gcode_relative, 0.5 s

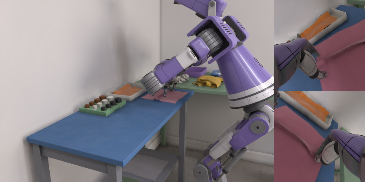R 406 -174 15, 0 0 -100, 100 8 0, 0, tips 14 34 124, 19 44 123, 6 45 62, -10 43 56. L 398 20 34, 0 0 -100, -100 -8 0, 35, tips 15 -15 124, 15 -85 125, 6 -44 74, -10 -41 66. Base. Camera -249 1374 484, 49 -83 -27, -86 -50 -2

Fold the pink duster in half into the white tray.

T2 G91 G1 X0.0 Y0.0 Z0.0 A0.0 B0.0 C0.0 S24.9
T2 M100 (thumb) -0.3 -2.1 -0.5
T2 M100 (index) 0.0 4.0 -0.7
T2 M100 (middle) 0.1 0.0 -1.2
T2 M100 (ring) 0.0 -0.1 -0.7
